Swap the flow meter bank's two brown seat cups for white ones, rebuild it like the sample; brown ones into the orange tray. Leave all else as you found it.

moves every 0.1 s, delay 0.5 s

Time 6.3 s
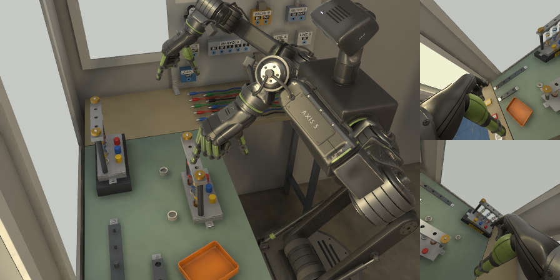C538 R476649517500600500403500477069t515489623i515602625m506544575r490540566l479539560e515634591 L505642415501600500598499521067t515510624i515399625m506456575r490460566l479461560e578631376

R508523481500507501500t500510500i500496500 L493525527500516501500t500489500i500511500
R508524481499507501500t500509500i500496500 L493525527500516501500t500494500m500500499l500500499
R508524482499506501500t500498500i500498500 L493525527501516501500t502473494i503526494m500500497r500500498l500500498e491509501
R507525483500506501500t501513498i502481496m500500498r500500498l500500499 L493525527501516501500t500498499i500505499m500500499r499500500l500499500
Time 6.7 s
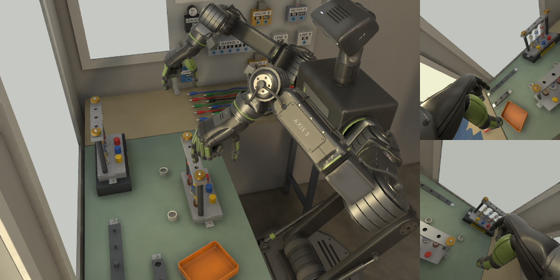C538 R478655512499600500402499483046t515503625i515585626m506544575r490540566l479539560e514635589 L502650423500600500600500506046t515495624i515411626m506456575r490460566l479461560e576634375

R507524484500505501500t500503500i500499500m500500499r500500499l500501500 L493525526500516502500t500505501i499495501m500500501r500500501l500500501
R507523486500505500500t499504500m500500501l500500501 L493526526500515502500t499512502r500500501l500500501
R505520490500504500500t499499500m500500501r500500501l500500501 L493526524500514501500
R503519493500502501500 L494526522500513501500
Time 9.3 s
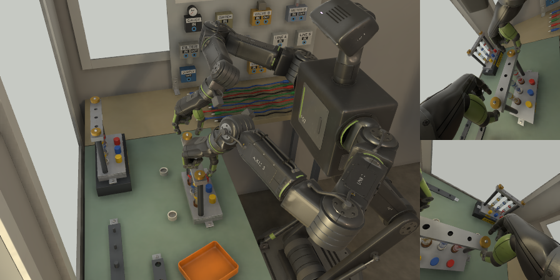C538 R483685495496600500400496502025t515519624i515575626m506543574r490540566l478539560e504642572 L494686452497600502585504448026t515481624i515425626m506456574r490460566l479461560e561651378

R521499497e502488494 L517500488
R516498513e506485509 L519499504
R509499524e507491520 L519499517
R500500529 L514499526
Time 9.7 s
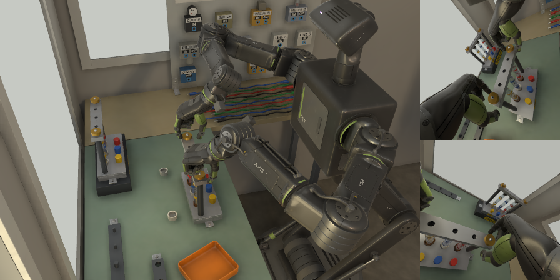C538 R487688491496600500400496502027t515519624i515577626m506543574r490540566l478539560e503643567 L495690446497600502585504448027t515481624i515423626m506456574r490460566l479461560e566653375

R491500528 L506499530
R484501517i498506500 L493500523
R481501502i498506500 L484500510
R487499485i499502500 L482500493
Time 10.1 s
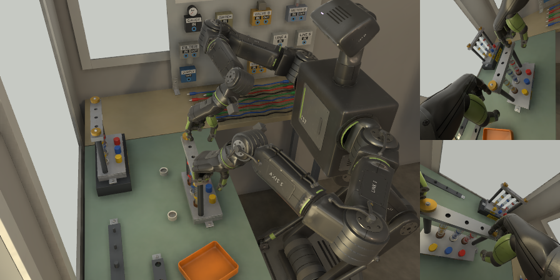C538 R493688492496600500400496502025t515519624i516574626m506543574r490540566l478539560e504639566 L502690443496600502585504448025t515481624i514425625m506457574r490460566l479461560e571653372

R494498475i501500500 L484499482
R504498473i501498500 L491498475
R513498476i502494500 L499499473i499504499
R519498488i501492500 L511499482i500506499
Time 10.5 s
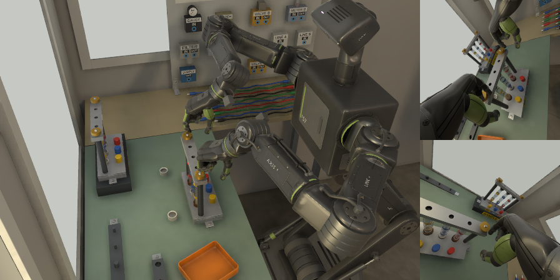C538 R488689501496600500400496502026t515519624i515576625m506543574r490540566l478539560e506640576 L501690454497600502585503448026t515481624i515425626m506456574r490460566l479461560e565652376

R519498503 L518498495i500505499
R513499519i500499500 L519498510i500501500
R505500528i500501500 L517499521
R496500528 L510499527i501497501
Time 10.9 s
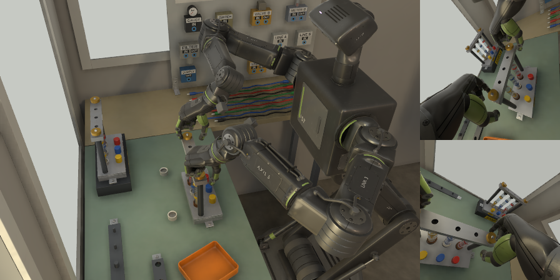C538 R488689491496600500400496502027t515519624i515578626m506543574r490540566l478539560e503639566 L496690445497600502585503448027t515482624i515422626m506456574r490460566l479461560e567654374

R488500524i498506500 L501500527e483494509
R483501510i498508500 L489500517i500495501e484494509
R483500495i499505500 L483500504i500498500
R490499480i500501500 L483499489i499500500
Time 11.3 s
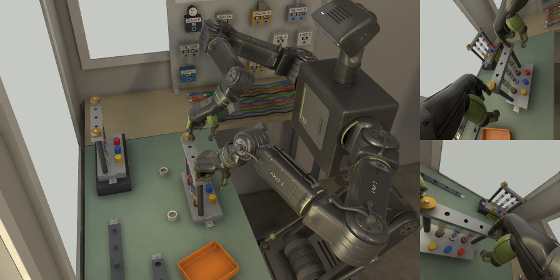C538 R494688493496600500400496502024t515519624i516571625m506543574r490540566l478539560e504638567 L503690444496600502585504448024t515482624i514428625m506457574r490460566l479461560e571654372

R498498473i500499500 L486499479i500501500
R508498474i501496500 L494499474
R515498480i502493500 L504499475i499506499
R519499495i501492500 L514499487i500506499
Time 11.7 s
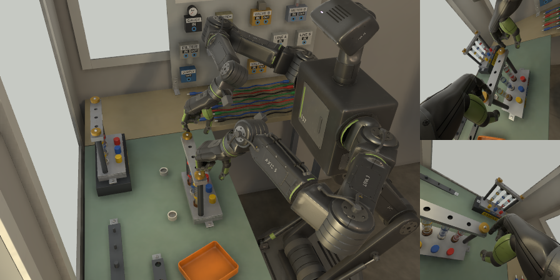C538 R489689501496600500400496502026t515519624i515576625m506543574r490540566l478539560e506640577 L501690454497600502585503448026t515482624i515424626m506456574r490460566l479461560e565652375

R518499510 L520498501
R510499523i499500500 L519498515i500500501
R502499528i500501500 L515499524i500499500
R492500526i499504500 L506500528
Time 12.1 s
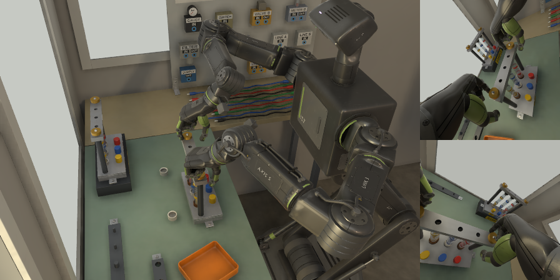C538 R488689491496600500400496503028t515519624i515580625m506543574r490540566l478539560e504639568 L496690445497600502585503448027t515482624i515422626m506456574r490460566l479461560e566653375

R485501519i499507500 L496500525i501495500
R482501504i498508501 L486500512i500496501e486495508
R485500489i499504500 L482500497i500499500
R493498477i500499500 L483498484
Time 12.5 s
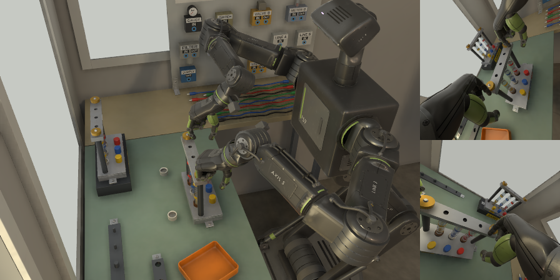C538 R494688496496600500400496502023t515519624i516570625m506543574r490540566l478539560e505639572 L504690447496600502585504448024t515482624i515429625m506457574r490460566l479461560e570653373

R502498473 L489498476i500501500
R511498476i502495500 L498499474i499504500
R517499484i502492500 L508499479
R519498500i501493500 L517498492i500505500
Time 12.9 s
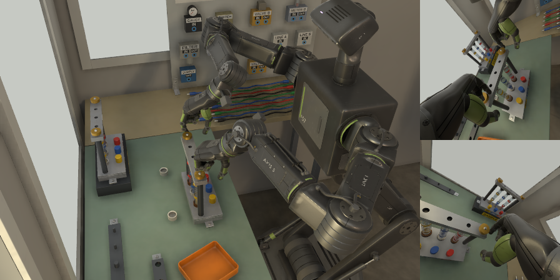C538 R488689500496600500400496502026t515519624i515577625m506543574r490540566l478539560e506641576 L500690453497600502585503448026t515482624i515424625m506456574r490460566l479461560e565652376

R516498515i500498500 L520498506i500502500
R507499526i499501500 L517499519i500500499
R498500529 L512499527i501499500
R489500525i498505500 L503500528
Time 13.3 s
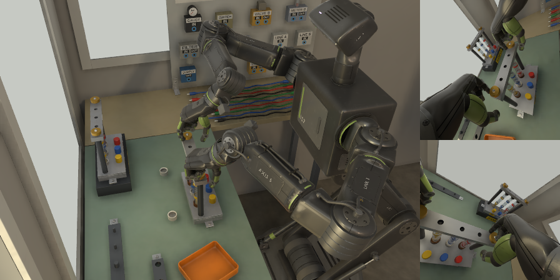C538 R488689490496600501400496502027t515519624i515578625m506543574r490540566l478539560e503640567 L496690445497600502585504448027t515482624i515423626m506456574r490460566l479461560e567653374

R483501515i498508500 L492500522i500494501
R483500497i499507500e499500498 L484500506i500498500
R488499483i500501500e496496484 L482499491
R497498474 L486499480i500501500
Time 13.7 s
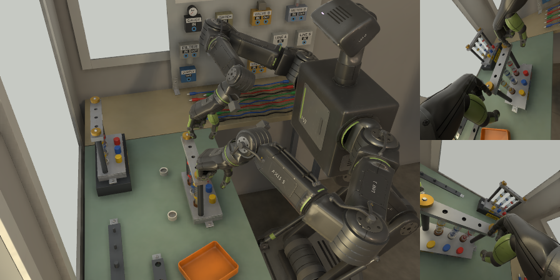C538 R494688497496600500400496502023t515519624i516569625m506543574r490540566l478539560e505640573 L505690448496600502585504448024t515482624i515429624m506457574r490460566l479461560e570653373

R505498472i501497500 L492499474
R514498478i502493500 L501499475i499505500
R519499490i502492500 L512499483i499507500
R518498507 L519498498i500505500e513498494
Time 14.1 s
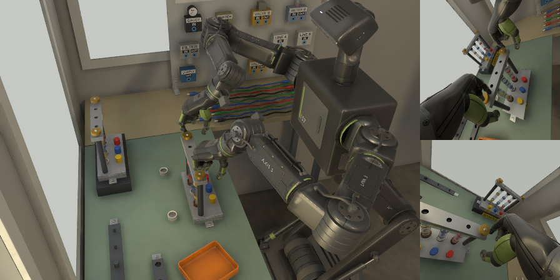C538 R487689499497600500400497502027t515519624i514578625m506543574r490540566l478539560e506641576 L499690453497600502585503447026t515482624i515424625m506456574r490460566l479461560e564653376

R513499521i499500500 L520498512i500501500e506495498
R503499528i499501500 L515498523
R494500529i499503500 L509499528i501497500
R486500521i498506501 L497500525i501494500
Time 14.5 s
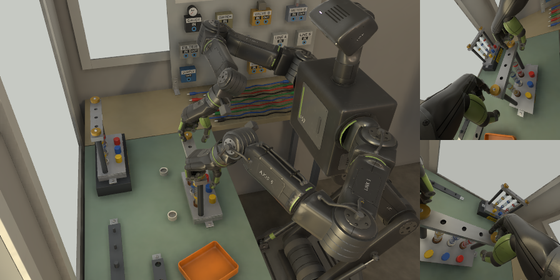C538 R490688489496600501400496502025t515519624i515575625m506543574r490540566l478539560e503639565 L498690443497600502585504448026t515482624i515424626m506456574r490460566l479461560e569654373

R482501508i498508501 L487500515
R485500491 L483500499i500499500
R491499480i500501500 L483499488
R497498484i501499500 L491498489
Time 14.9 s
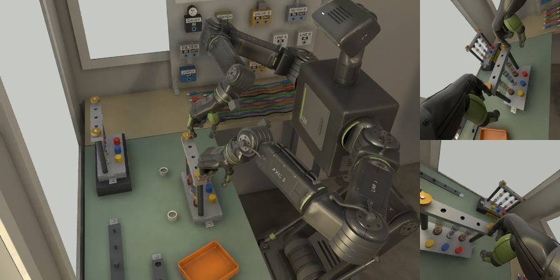C538 R493688498496600500400496502023t515519624i516569625m506543574r490540566l478539560e505640574 L505690449497600502585504448025t515482624i515427625m506457574r490460566l479461560e569652374

Ri501495500 Li499503500
Ri501494499 L502499498i499505500
R502499500i501493499 Li499506500
R503499498i502492499 L501499497i499507499
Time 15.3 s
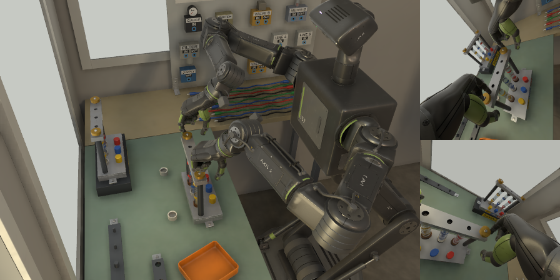C538 R486688497496600500400496503028t515519624i514579626m506543574r490540566l478539560e505640573 L498690452497600502585503447027t515482624i516422625m506456574r490460566l479461560e564653376

R506499489i501491499 L500499488i499508499
R510498481i501491499 L500499478
R516498483i501489499 L506499478i500509499
R520498494 L515499486i501508499
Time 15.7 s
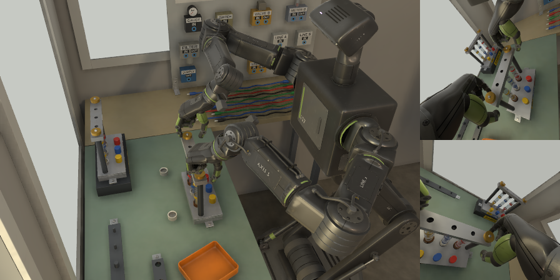C538 R486688496496600500400496503028t515519624i514580625m506543574r490540566l478539560e504640571 L497690451497600502585504447028t515482624i515421626m506456574r490460566l479461560e564653376

R517498510i500498500 L519498502i501501500
R511499522i500504501 L519499515i501497500
R501500528 L513499523i500496501e494492504
R493500526i499505501 L506500527e487491507
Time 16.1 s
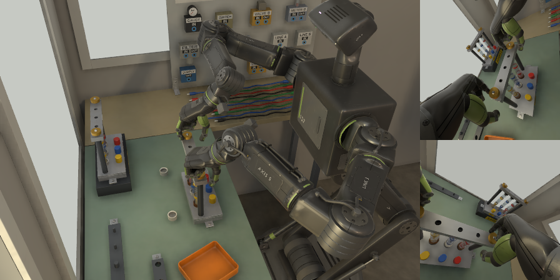C538 R489688490496600500400496502025t515519624i515573625m506543574r490540566l478539560e503639565 L496690444497600502585504448025t515482624i514426625m506457574r490460566l479461560e568654374

R486501518i498507501 L496500523i500494501e483495509
R483501506i498508501 L487500513e484501508
R486500490i499506500 L483499498i500499500e491501505
R491498479i500501500 L483499487i500501500
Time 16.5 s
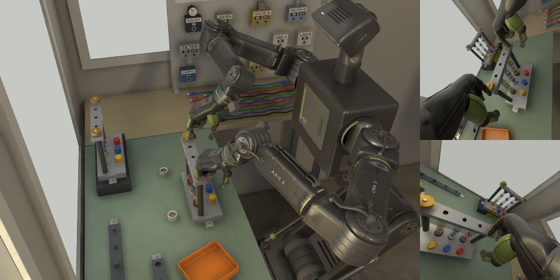C538 R494688496496600500400496502022t515519624i517569625m506543574r490540566l478539560e505639571 L504690447497600502585504448023t515482624i515430624m506457574r490460566l479461560e570653373

R500498474i500498499 L489499478
R509498475 L495499474
R516499483i501493499 L505499478i499506499
R519498495i501492500 L515498488i500506499
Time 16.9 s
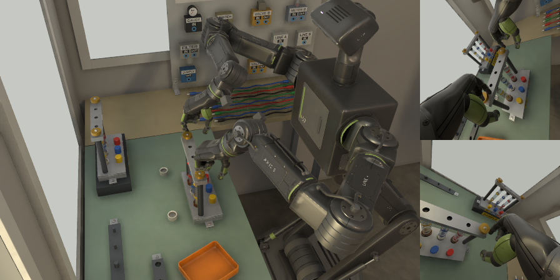C538 R487688499496600500400496502027t515519624i514577626m506543574r490540566l478539560e505641575 L499690453497600502585503447026t515481624i515424626m506456574r490460566l479461560e564652376

R516498511i501496500 L519498503i500502500
R510499522i500500501 L518498515i500499500
R501500527 L514499524
R494500528i499504500 L507500529i501496501
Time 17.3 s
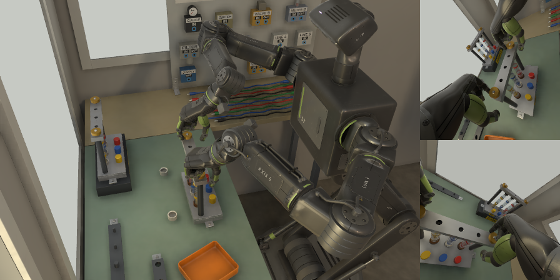C538 R489688490496600501400496502026t515519624i514577625m506543574r490540566l478539560e503640565 L496690444497600502585504448026t515482624i515424625m506456574r490460566l479461560e568653374

R486500520i498507500 L496500524i501494501
R482501506i498509500 L487500513i500495501
R485500490i499503500 L483500498i500499500
R492498478i500499500 L483499486i500501500
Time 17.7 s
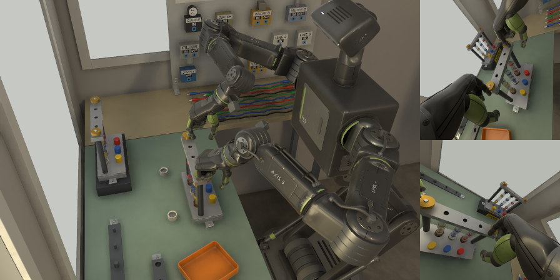C538 R494688495496600500400496502023t515519624i516569625m506543574r490540566l478539560e505640571 L504689447496600502585504448024t515482624i515429624m506457574r490460566l479461560e570653373

R501498474 L489498479e507500496
R509498475i502495500e496494475 L495498474i499503499
R516498483i502493500 L506499478i499506499
R519498495i501492500 L515499488i500506499
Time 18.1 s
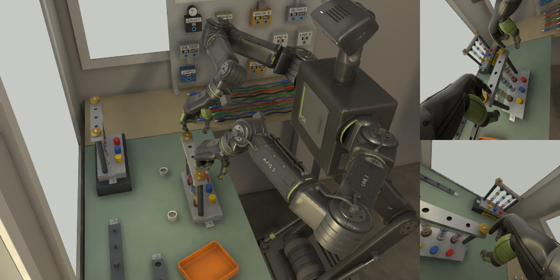C538 R487688499497600500400497502027t515519624i514577625m506543574r490540566l478539560e505641575 L499690453497600502585503448027t515482624i515423626m506456574r490460566l479461560e564653376

R516499511i500498500 L519498503i500501500
R510499522i500501500 L518498515
R501499527 L513499524
R493500528 L507500529i501496501
